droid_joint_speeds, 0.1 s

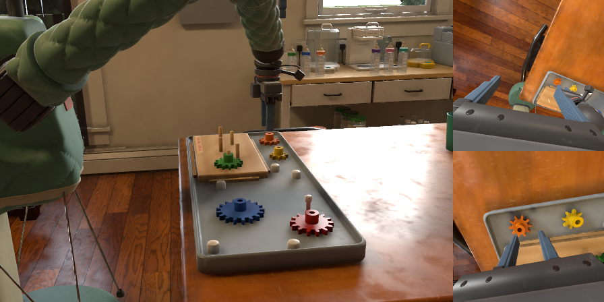R joints -50 144 49 117 113 -65 68, 677 -149 86, -1 0 -100, -8 -100 0, 39. L joints 118 31 -92 88 -67 103 -121, 786 88 367, 0 0 -100, 0 -100 0, 110. Torso joints 444. Camera 253 -1308 420, 24 92 -32, 96 -26 -3

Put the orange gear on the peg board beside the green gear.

[-0.10, 0.13, 0.02, -0.13, 0.01, 0.04, 0.00, 0.64, 0.01, 0.00, 0.00, 0.00, 0.01, 0.01, 0.00, 0.00, -0.007]
